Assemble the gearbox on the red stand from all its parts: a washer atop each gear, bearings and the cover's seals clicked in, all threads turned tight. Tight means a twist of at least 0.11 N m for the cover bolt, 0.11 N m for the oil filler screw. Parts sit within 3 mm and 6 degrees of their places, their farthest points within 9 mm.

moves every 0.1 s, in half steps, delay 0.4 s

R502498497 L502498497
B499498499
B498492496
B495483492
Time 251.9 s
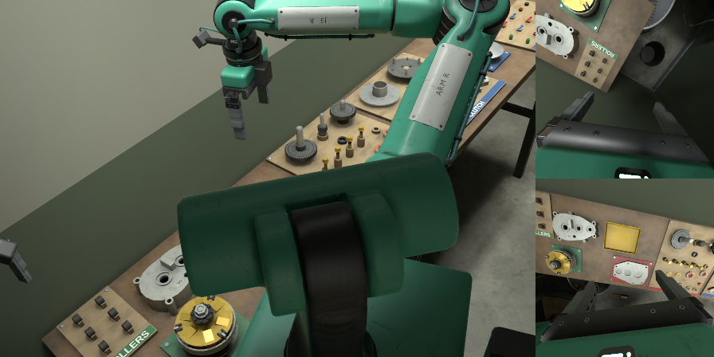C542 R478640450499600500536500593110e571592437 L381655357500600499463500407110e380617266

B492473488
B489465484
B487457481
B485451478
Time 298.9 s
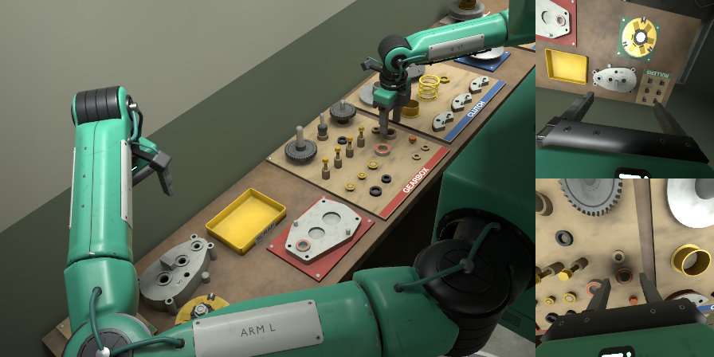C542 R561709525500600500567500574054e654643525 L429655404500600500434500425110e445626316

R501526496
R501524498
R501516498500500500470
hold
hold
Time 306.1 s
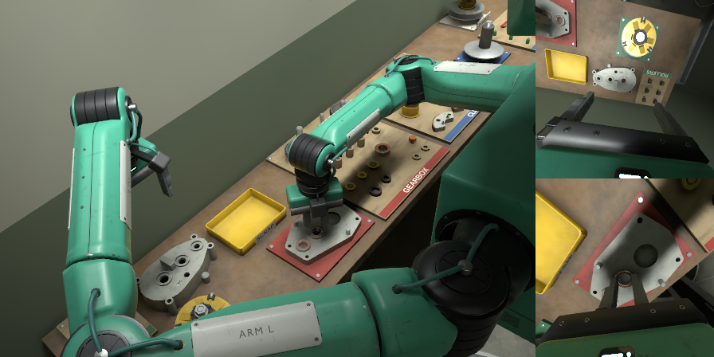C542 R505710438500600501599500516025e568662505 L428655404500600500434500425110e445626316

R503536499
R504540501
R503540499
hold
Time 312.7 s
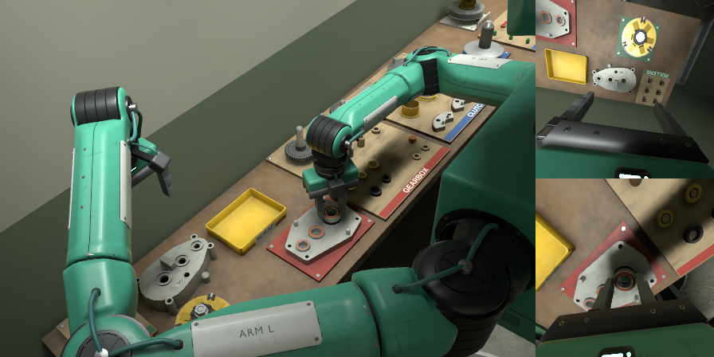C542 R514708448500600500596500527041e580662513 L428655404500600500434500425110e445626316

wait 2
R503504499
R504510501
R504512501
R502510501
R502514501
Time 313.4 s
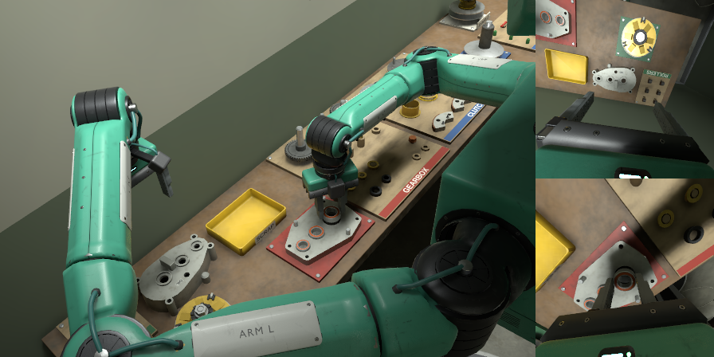C542 R514708448500600500596500528041e580662513 L428655404500600500434500425110e445626316

R503518499
R503518499
R503520499
R503522499500500500500
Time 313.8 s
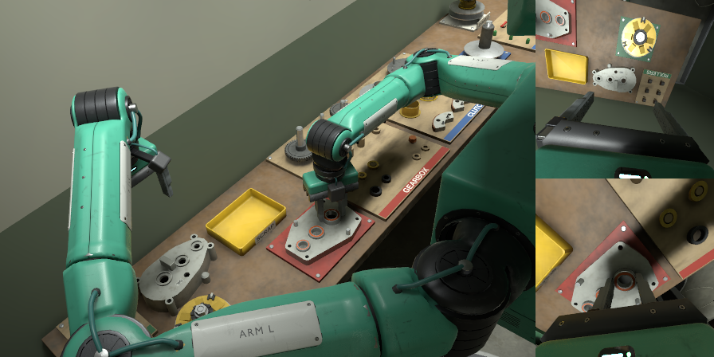C542 R514711448500600500596500528041e581663513 L428655404500600500434500425110e445626316

hold
hold
hold
R503508499
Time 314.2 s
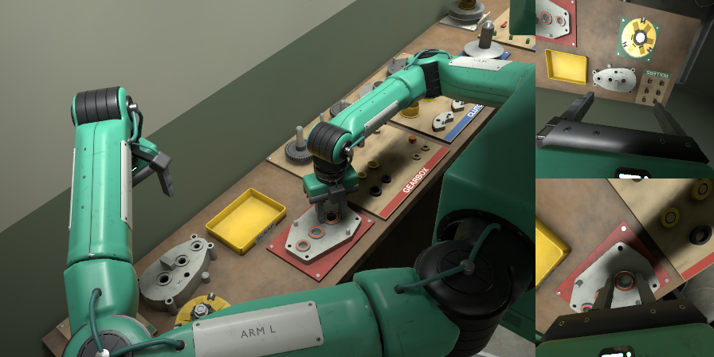C542 R514712448499600500596501528041e581664513 L429655404500600501434500425110e445626316

R503502499500500500510
R503500499500500500509
hold
hold
R506496499
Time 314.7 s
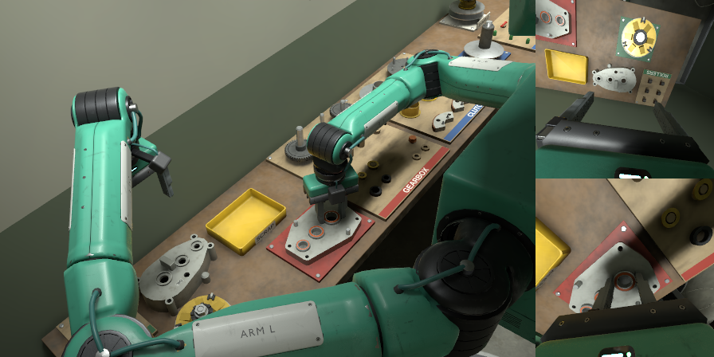C542 R514713448499600500596500528041e581664513 L428655404500600500434500425110e445626316

R504478501
R499454509500498500500
R493434532500496500500
R488426557500494500500
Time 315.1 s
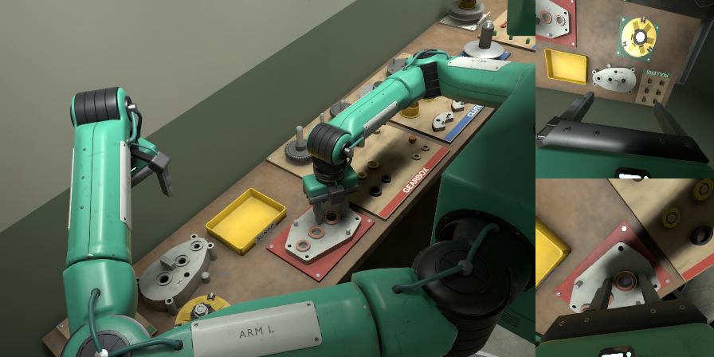C542 R514713448500600500596500528050e581664513 L428655404500600500434500425110e445626316

R485432579500494500500
R480444590500494500485
R478456598500492500500
R477464603500492500500
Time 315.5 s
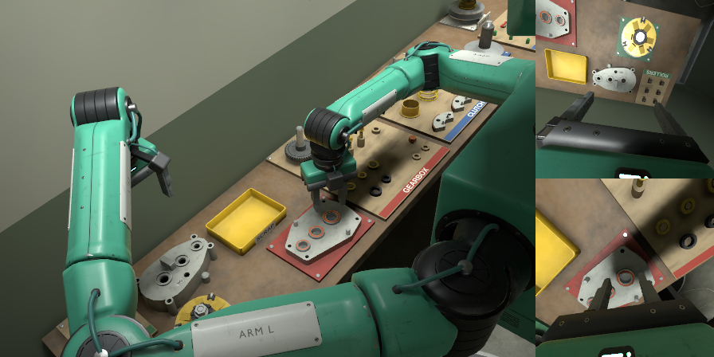C542 R513703452500600501596500530050e581659514 L428655404500600500434500425110e445626316

R479468604500492500500
R479474604502492501500
R478478605502492501500
R476484604502494501500
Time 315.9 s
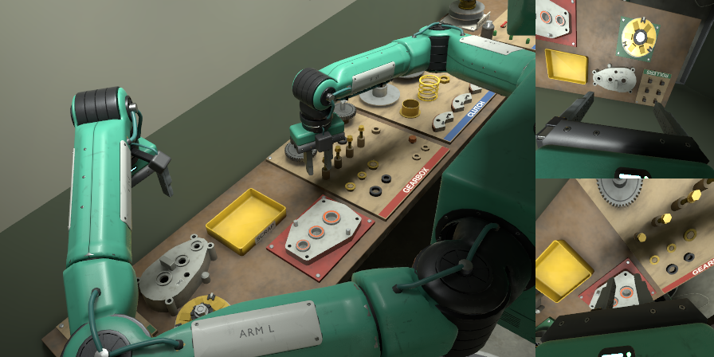C542 R509692471500600500594500535035e587651519 L428655404500600500434500425110e445626316

R478490598500494500500
R482498589
R488508564502496501500
R493514539
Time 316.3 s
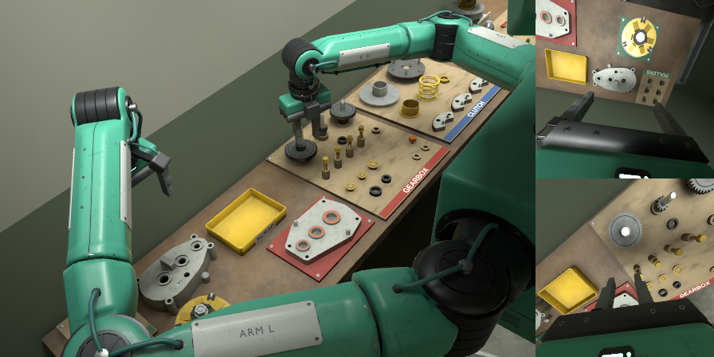C542 R504687493500600500592500540035e592646522 L428655404500600500434500425110e445626316

R498510518
R501504506
hold
hold
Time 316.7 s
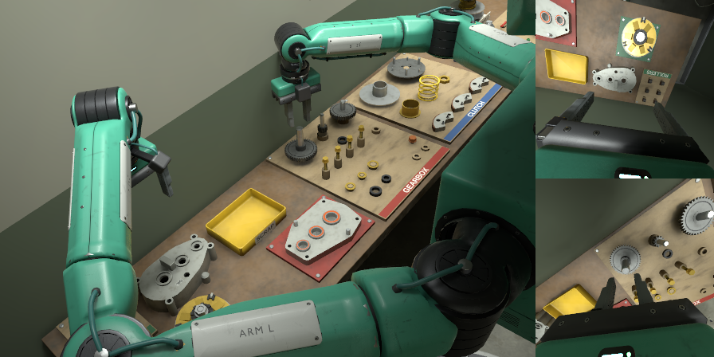C542 R500687509500600500590500543035e592644523 L428655404500600500434500425110e445626316

hold
hold
hold
R504498501
hold
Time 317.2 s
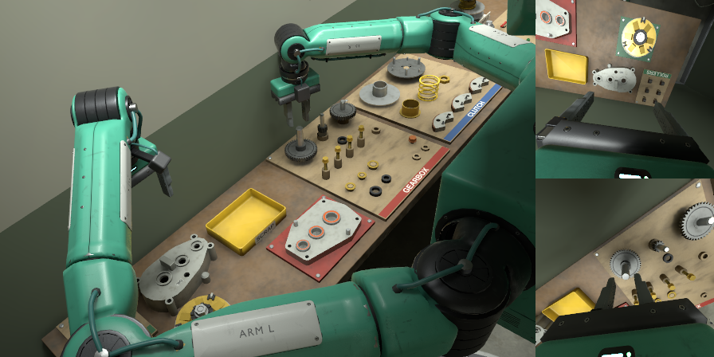C542 R500688511500600501590500543035e592644523 L428655404500600500434500425110e445626316

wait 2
R501508498
R501522498
R501536498
R503538499499500502500
R503536499
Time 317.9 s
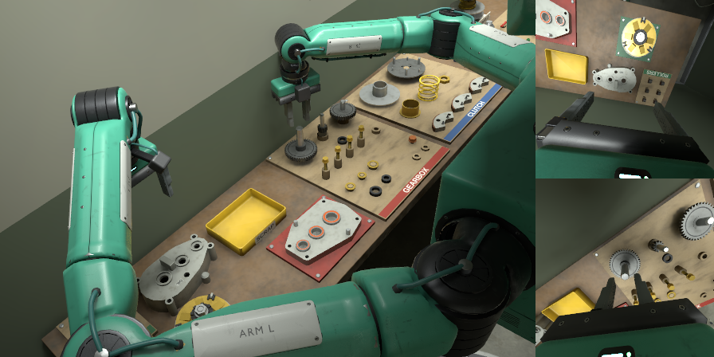C542 R500688511500600501590500543035e593644523 L428655404500600500434500425110e445626316

R503528499
R501516498500500500473
hold
R503500499
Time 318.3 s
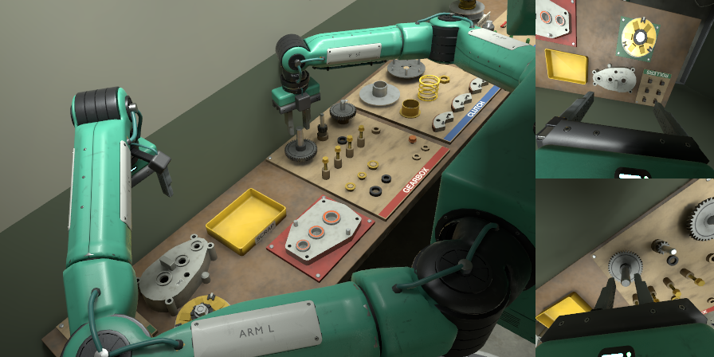C542 R500696511500600500590500543035e593647523 L428655404500600500434500425110e445626316

hold
hold
hold
R501490498
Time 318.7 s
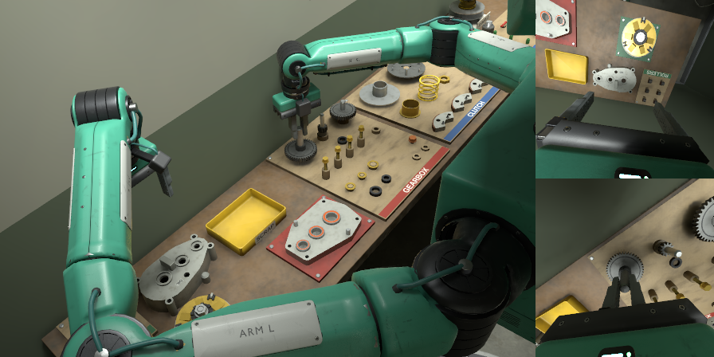C542 R500699511500600500590500543018e593649522 L428655404500600500434500425110e445626316

R501474498
R503450492
R506428480
R512422453
R521436422
R526458400
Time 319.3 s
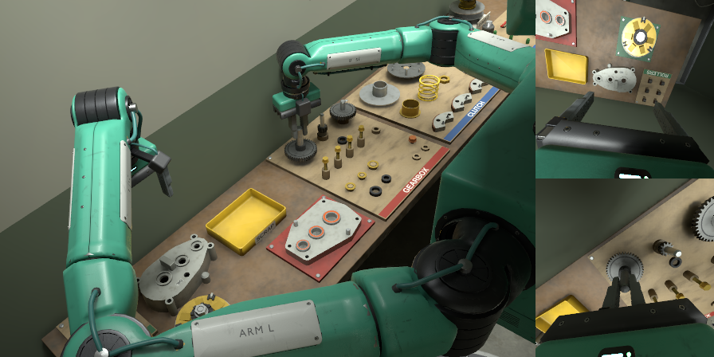C542 R500698511500600500590500543018e593649522 L428655404500600500434500425110e445626316

R528476389
R528488386
R529498385
R529504385
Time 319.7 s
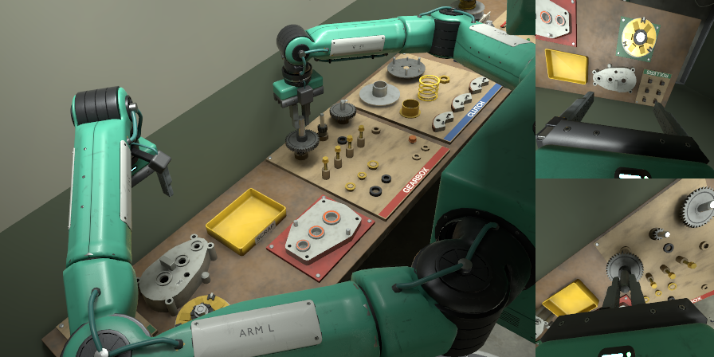C542 R502685502499600500590500543018e593643523 L428655404500600500434500425110e445626316

R530510387
R527516391
R527522398
R522524416
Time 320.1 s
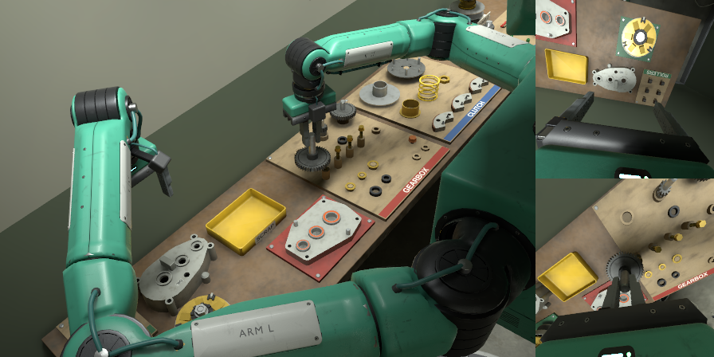C542 R507683479499600500590500543018e589644522 L428655404500600500434500425110e445626316

R516526443
R510518471
R507508490
hold
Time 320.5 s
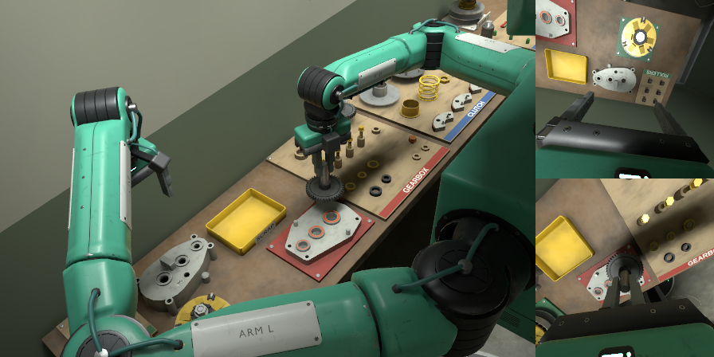C542 R512687456499600500590500543018e581648517 L428655404500600500434500425110e445626316

R503494499
hold
hold
hold
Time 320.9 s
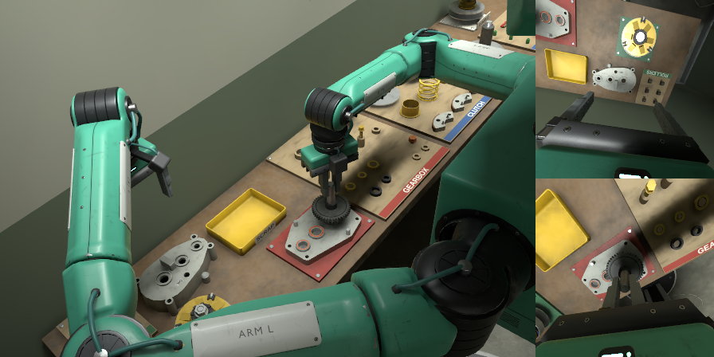C542 R514692448499600500590500543018e578651515 L428655404500600500434500425110e445626316

hold
R503498499
R503504499
R501508498498500499500
R503510499
R503510499
R503512499
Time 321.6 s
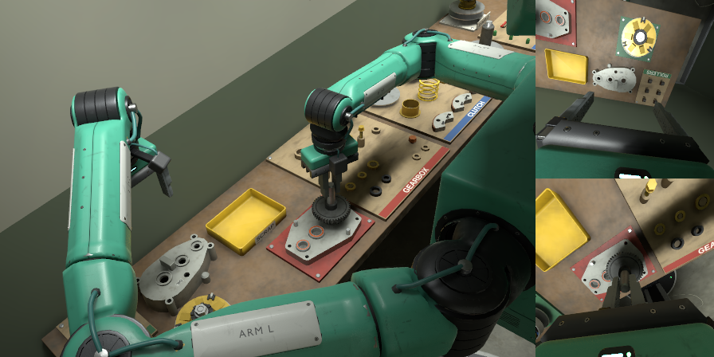C542 R514692448499600500590501543018e578651515 L428655404500600500434500425110e445626316

R503510499
R503504499
hold
hold
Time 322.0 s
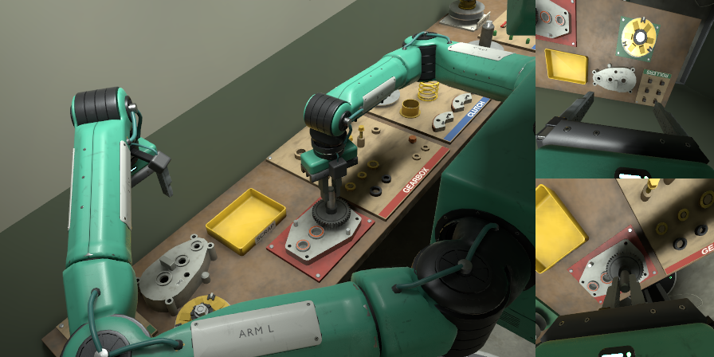C542 R514695448500600500590500543018e578653515 L428655404500600500434500425110e445626316

R503498499500500500510
R503498499500500500508
hold
hold
R503496499
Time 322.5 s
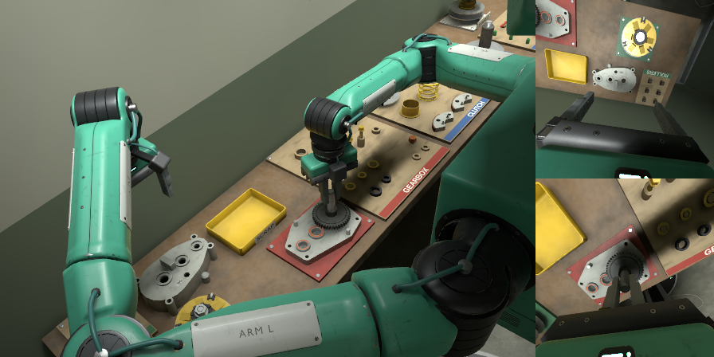C542 R514697448500600500590500543018e578654515 L428655404500600500434500425110e445626316

R503470499
R503444507
R503442536
R503456567500498500500
R505474597500496500500
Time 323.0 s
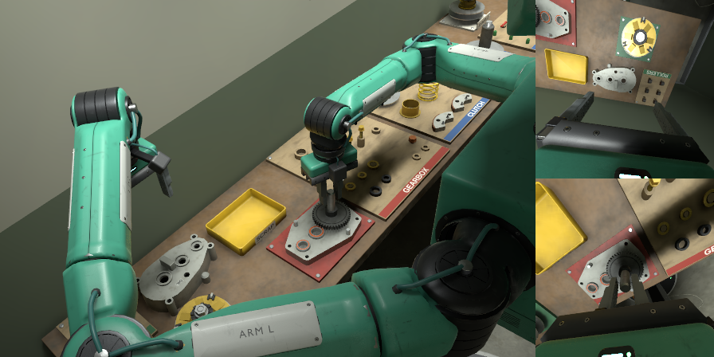C542 R514697448500600500590500543026e578654515 L428655404500600500434500425110e445626316

R504484609500494500503
R505494612500494500500
R505496612
R504498613502496501500
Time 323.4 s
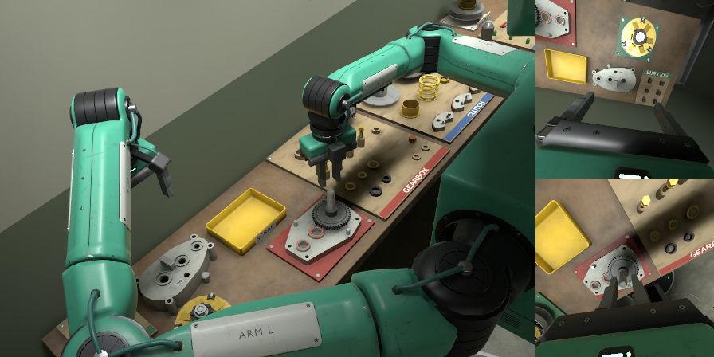C542 R514687455500600500590500543026e581648518 L428655404500600500434501425110e445626316

R504500613502494501500
R504502613502494501500
R505504612500496500500
R505508612500496500500
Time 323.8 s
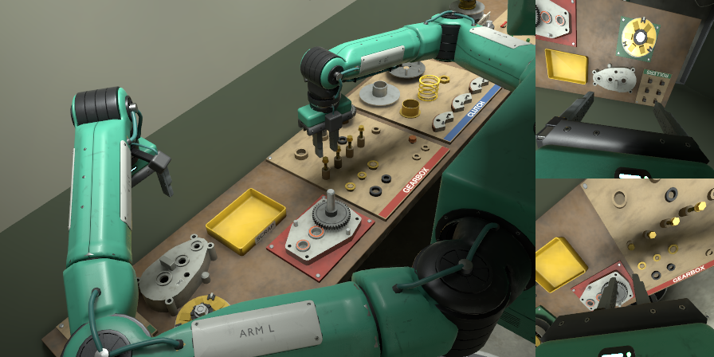C542 R515685478500600499588500547029e595646523 L428655404500600500434500425110e445626316

R503510610502494501500
R503514603
R504518594502496501500
R505524568
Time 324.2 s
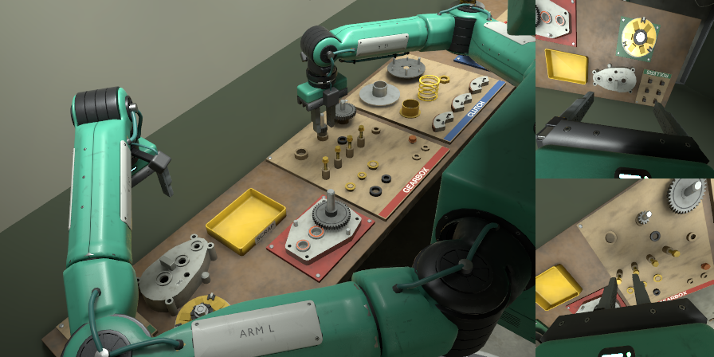C542 R515686501500600499587500550029e604644526 L428655404500600500434500425110e445626316

R502524540
R502514516
hold
R501498498
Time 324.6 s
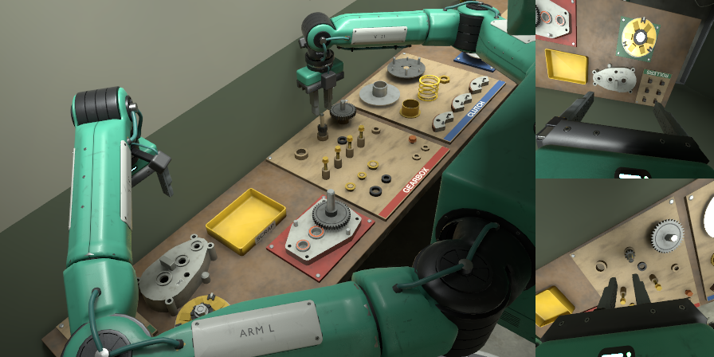C542 R516689523500600499585500553029e609644527 L428655404500600500434500425110e445626316

hold
hold
hold
R504506498
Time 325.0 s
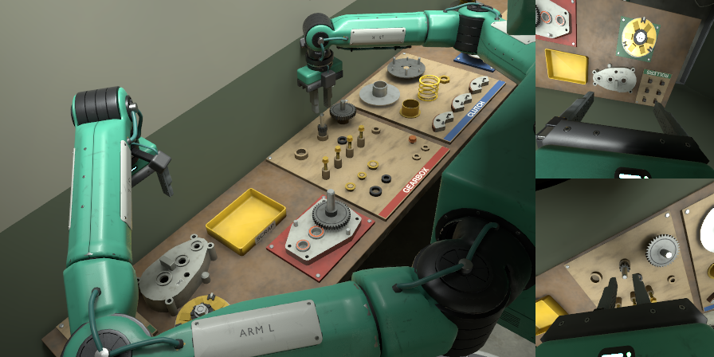C542 R516692529500600500585500553029e610645527 L428655404500600500434500425110e445626316

R504522498
R504534498
R501538498
R501532498
R502526497
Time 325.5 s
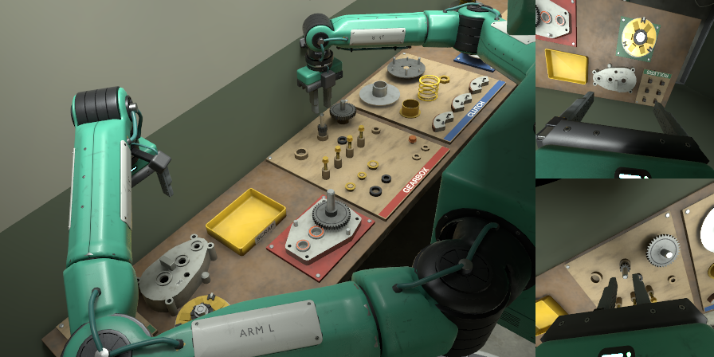C542 R516693529500600500585500553029e610646527 L428655404500600500434500425110e445626316

R501516498500500500472
hold
hold
hold
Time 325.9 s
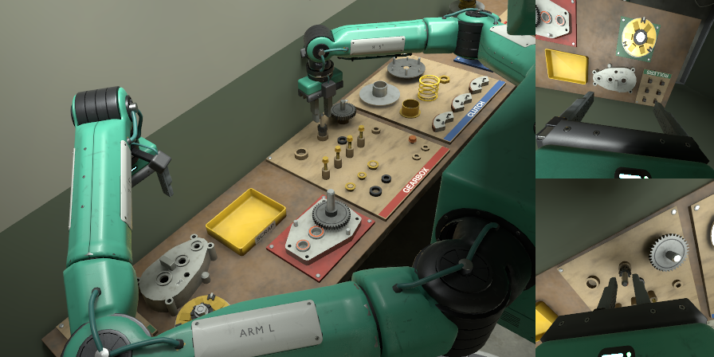C542 R516700529500600500585500553029e610649527 L428655404500600500434500425110e445626316

hold
hold
R503490499
R503474499
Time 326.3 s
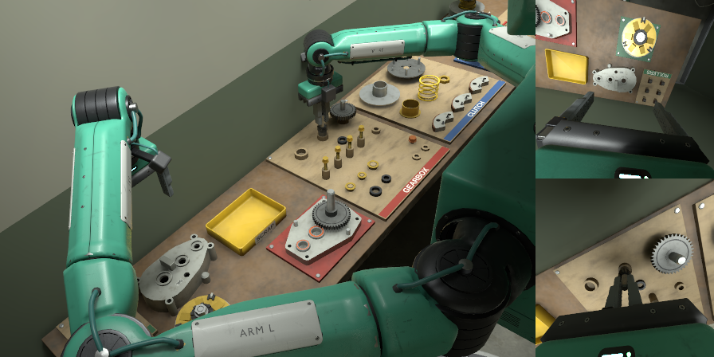C542 R516703529500600500585500553011e610650527 L428655404500600500434500425110e445626316

R500452493
R497434479
R493428452
R487436422
R483452400
R482468390
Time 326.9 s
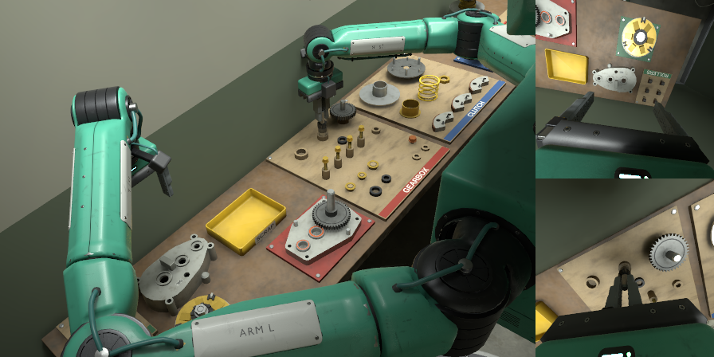C542 R516698528500600500585500553011e610648527 L428655404500600500434500425110e445626316

R480482386
R480490386
R481496384
R481500384
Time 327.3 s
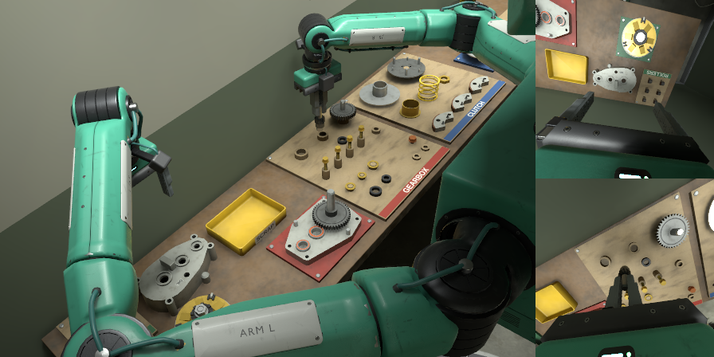C542 R513686514500600500585500553011e605644527 L428655404500600500434500425110e445626316

R481504384
R480506386
R480510386
R481512384
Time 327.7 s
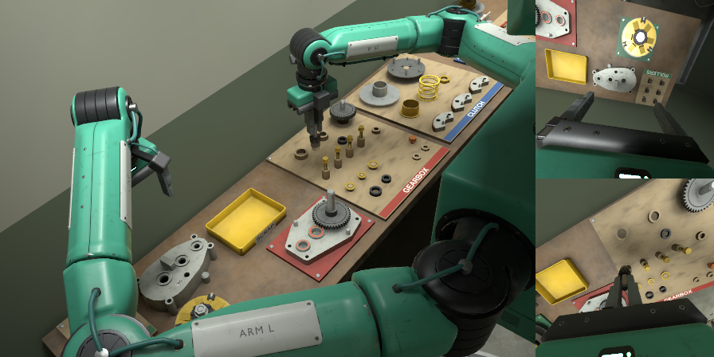C542 R509683490500600500585500553011e595644524 L428655404500600500434500425110e445626316

R482516387
R482518387
R483520392
R484524395
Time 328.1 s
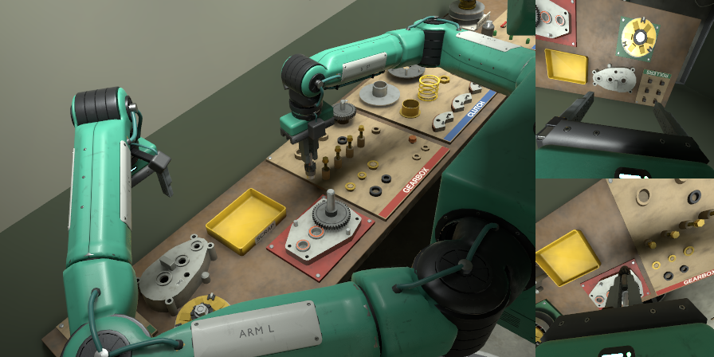C542 R504685466500600500585500553011e580646517 L428655404500600500434500425110e445626316

R487526415
R492526440
R497520469
R501508488
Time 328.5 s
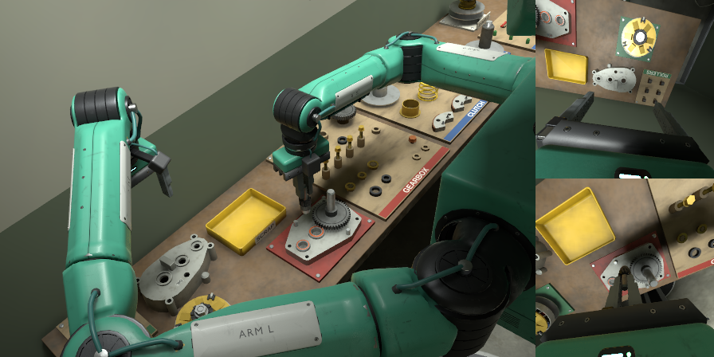C542 R499689443500600500585500553011e565649507 L428655404500600500434500425110e445626316

hold
hold
hold
hold
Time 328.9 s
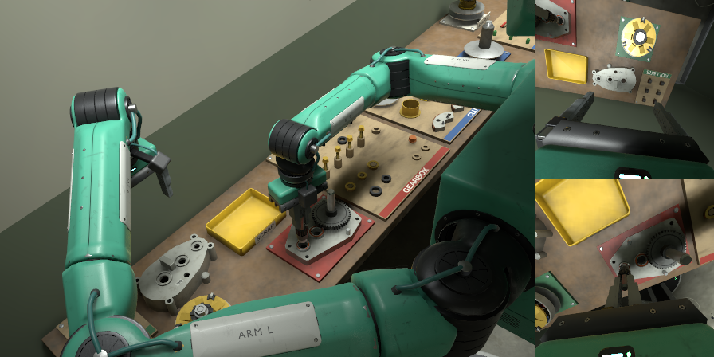C542 R497695429500600500585500553011e557653499 L428655404500600500434500425110e445626316

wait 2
R503502499
R503510499
R503514499
R503514499
R503512499
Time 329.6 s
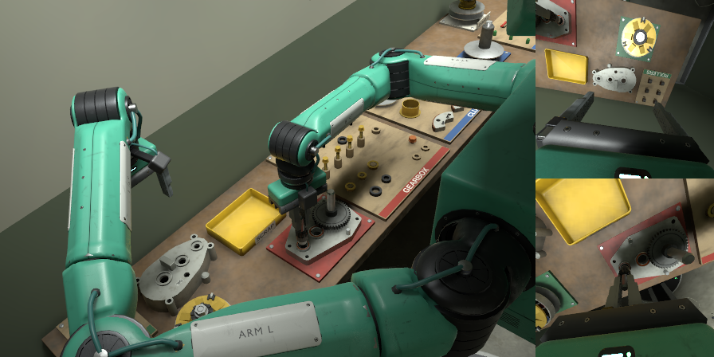C542 R497695429500600500585500553011e557653499 L428655404500600500434500425110e445626316

R503516499
R502514501
hold
hold
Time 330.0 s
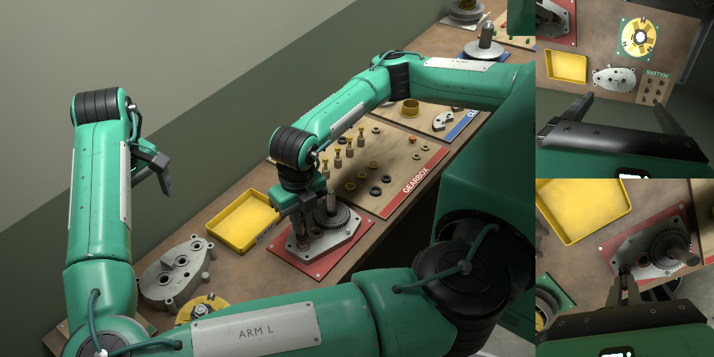C542 R497698429500600500585500553011e557654499 L428655404500600500434500425110e445626316

R503502499502500501510
R503502499502500501508
hold
hold
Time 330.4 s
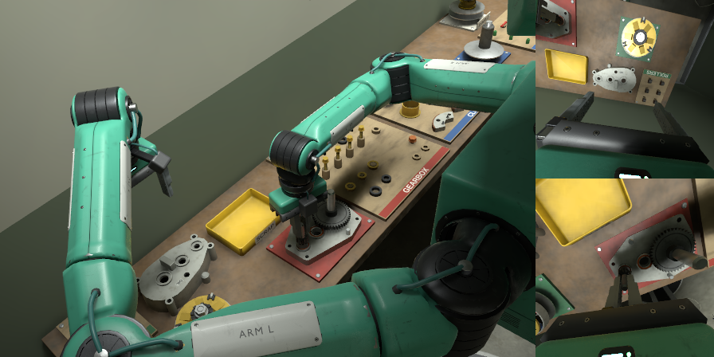C542 R497701429500600500585500553011e558655499 L428655404500600500434500425110e445626316

R504482501
R503452502
R508438520
R517446554500498500500
